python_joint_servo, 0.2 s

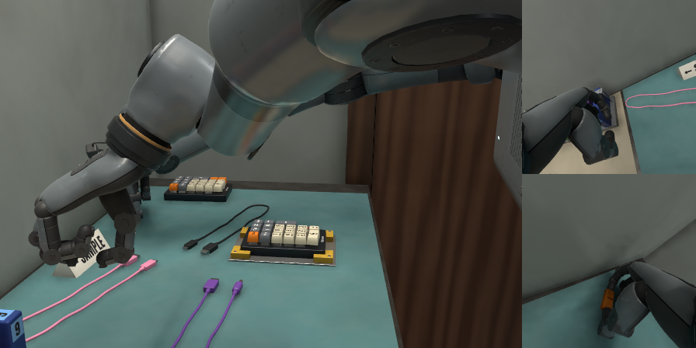R joints 75 32 -86 56 53 -74 102, 756 -210 1, 0 1 -100, 62 -79 -1, 18, tips 17 23 108, 26 70 109, 6 44 75, -13 40 66. L joints 82 81 -92 129 49 -74 103, 560 224 109, 1 1 -100, -90 -43 -1, 9, tips 17 -28 108, 26 -64 109, 6 -44 74, -13 -40 67. Torso joints 574. Camera 243 672 348, 26 -93 -26, -96 -27 0
right.servo_j([1.302, 0.560, -1.503, 0.972, 0.932, -1.295, 1.779])
right.gripper.move(0.018)
right.move_thumb(0.017, 0.023, 0.108)
right.move_index(0.026, 0.070, 0.109)
right.move_middle(0.006, 0.044, 0.075)
right.move_ring(-0.013, 0.040, 0.066)
left.servo_j([1.436, 1.415, -1.613, 2.257, 0.861, -1.283, 1.789])
left.gripper.move(0.009)
left.move_thumb(0.017, -0.028, 0.108)
left.move_index(0.026, -0.064, 0.109)
left.move_middle(0.006, -0.044, 0.074)
left.move_ring(-0.013, -0.040, 0.067)
torso.move(0.574)

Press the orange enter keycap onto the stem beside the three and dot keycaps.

right.servo_j([1.301, 0.558, -1.503, 0.970, 0.932, -1.294, 1.778])
right.gripper.move(0.017)
right.move_thumb(0.018, 0.024, 0.107)
right.move_index(0.026, 0.067, 0.107)
right.move_middle(0.006, 0.044, 0.072)
right.move_ring(-0.013, 0.040, 0.064)
left.move_index(0.025, -0.064, 0.109)
left.move_middle(0.006, -0.044, 0.075)
left.move_ring(-0.013, -0.040, 0.066)
